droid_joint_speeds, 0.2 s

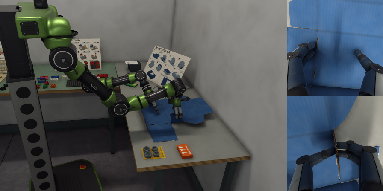R joints 9 35 74 31 -97 102, 693 -281 843, 8 -17 -98, -28 -95 14, 0, tips 0 -5 128, 12 10 130, -12 10 131. L joints -24 26 80 34 -78 93, 648 -87 820, 42 -7 -91, -23 -97 -3, 99, tips 0 58 145, 12 -57 147, -12 -60 145. Torso joints 540. Base. Camera -28 -1274 1613, 39 80 -46, 91 -42 4

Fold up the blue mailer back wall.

[-0.23, -0.64, 0.99, -0.53, 0.48, 0.15, 1.00, 0.000, 0.000, 0.000, 0.000, 0.000, 0.000, 0.000, 0.000, 0.000, 0.00, 0.00, 0.00, 0.00, 0.00, 0.00, 0.22, 0.000, 0.000, 0.000, 0.000, 0.000, 0.000, 0.000, 0.000, 0.000, 0.000, 0.000, 0.000, 0.00]
